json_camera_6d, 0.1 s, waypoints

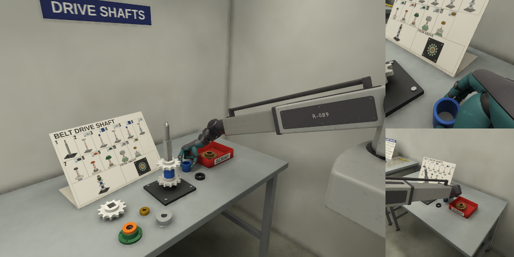R -31 175 1112, -18 97 -14, -92 -12 37, 37, tips 15 19 122, 24 71 123, 6 72 122, -8 31 75, -17 31 66. Base. Camera 560, -1 -94 -33
{"arm": {"position": [-0.031, 0.175, 1.112], "rotation": [-0.348, -0.197, -0.917, -0.920, -0.117, 0.375], "gripper": 0.037, "thumb": [0.015, 0.019, 0.122], "index": [0.024, 0.071, 0.123], "middle": [0.006, 0.072, 0.122], "ring": [-0.008, 0.031, 0.075], "little": [-0.017, 0.031, 0.066]}, "base": [0.000, 0.000, 0.000]}

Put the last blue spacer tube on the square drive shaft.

{"arm": {"position": [-0.032, 0.153, 1.104], "rotation": [-0.349, -0.195, -0.917, -0.919, -0.118, 0.375], "gripper": 0.023, "thumb": [0.017, 0.041, 0.116], "index": [0.023, 0.059, 0.121], "middle": [0.005, 0.060, 0.119], "ring": [-0.008, 0.030, 0.071], "little": [-0.016, 0.031, 0.062]}, "base": [0.000, 0.000, 0.000]}
